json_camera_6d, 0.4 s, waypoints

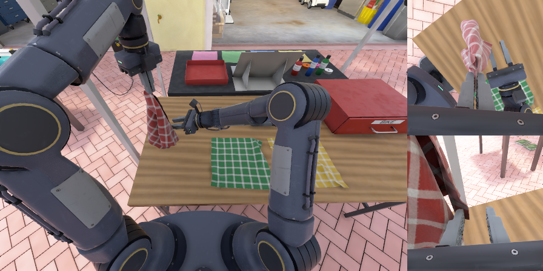R -138 -55 695, -90 7 43, 23 -77 60, 30. L -173 -151 483, 0 62 78, 61 -62 49, 3. Base. Head 0 52. Camera 692, 0 -62 -78
{"right": {"position": [-0.138, -0.055, 0.695], "rotation": [-0.367, -0.640, -0.675, 0.227, -0.765, 0.602], "gripper": 0.030}, "left": {"position": [-0.173, -0.151, 0.483], "rotation": [-0.793, -0.480, 0.375, 0.609, -0.621, 0.493], "gripper": 0.003}, "base": [0.000, 0.000, 0.000], "head": [-0.001, 0.900]}

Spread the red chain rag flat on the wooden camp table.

{"right": {"position": [-0.129, -0.051, 0.688], "rotation": [-0.359, -0.665, -0.655, 0.304, -0.747, 0.591], "gripper": 0.030}, "left": {"position": [-0.173, -0.151, 0.483], "rotation": [-0.794, -0.480, 0.373, 0.608, -0.622, 0.494], "gripper": 0.000}, "base": [0.000, 0.000, 0.000], "head": [-0.001, 0.900]}
